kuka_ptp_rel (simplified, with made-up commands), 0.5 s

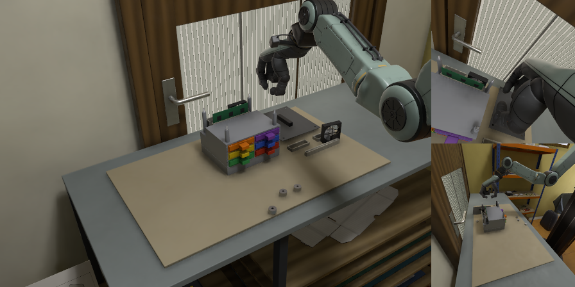R joints -1 30 79 9 -73 -1, 765 77 167, -2 14 -99, 100 10 -1, 10, tips 22 35 129, 24 77 130, 8 52 87, -13 49 77. Torso joints 827. Base. Camera -178 491 654, 82 -22 -53, -29 -95 -6

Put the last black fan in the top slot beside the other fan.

PTP_REL {A1 9.22, A2 -7.03, A3 1.60, A4 -0.36, A5 5.33, A6 -9.20}
GRIP(10.0)
SET_ring({ring_x 0.0, ring_y -0.9, ring_z 0.4})
